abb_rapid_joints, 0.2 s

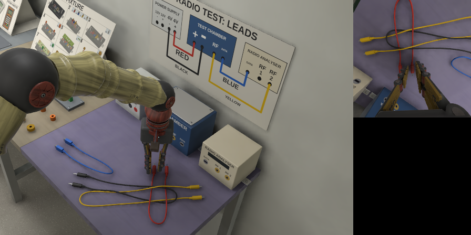R joints -6 17 28 82 0 52 -41, 642 61 38, 1 0 -100, -72 69 0, 21. Torso joints 64. Camera 100 -492 918, 56 50 -66, 72 -69 9
MoveAbsJ [-5.5,17.4,27.7,82.3,0.2,52.0,-40.7], vmax, fine, tool0;
g_MoveTo 21.5;
Set_torso [64.4];

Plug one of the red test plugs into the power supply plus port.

MoveAbsJ [-5.5,17.9,28.6,82.6,0.2,50.3,-40.8], vmax, fine, tool0;
g_MoveTo 19.4;
